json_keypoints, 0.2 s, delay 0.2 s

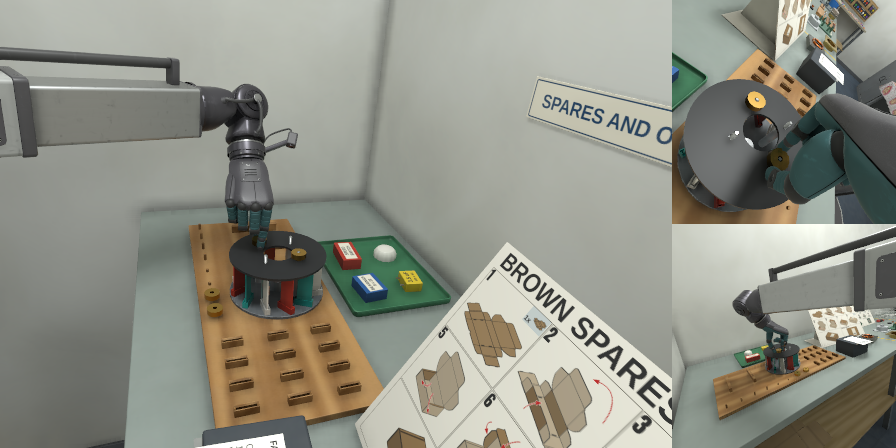R 705 49 959, 2 0 -100, -26 -96 -1, 4, tips 15 30 122, 15 64 123, 7 32 70, -8 28 65, -17 31 57. Base. Camera 439 -605 1335, 49 76 -43, 86 -50 9
{"arm": {"points": [703.3, 48.8, 1079.3, 708.2, 60.4, 959.4, 702.1, 37.7, 959.2], "thumb": [15.4, 29.5, 122.1], "index": [15.4, 64.2, 122.5], "middle": [6.7, 31.9, 70.5], "ring": [-7.8, 28.4, 65.1], "little": [-16.9, 30.8, 56.9]}, "base": [0.0, 0.0, 0.000]}

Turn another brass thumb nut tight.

{"arm": {"points": [705.0, 49.3, 1080.2, 710.4, 58.0, 960.2, 699.9, 41.0, 960.2], "thumb": [17.0, 44.3, 117.3], "index": [17.6, 51.7, 119.6], "middle": [6.7, 31.8, 70.4], "ring": [-8.0, 29.0, 63.7], "little": [-16.5, 30.9, 57.4]}}
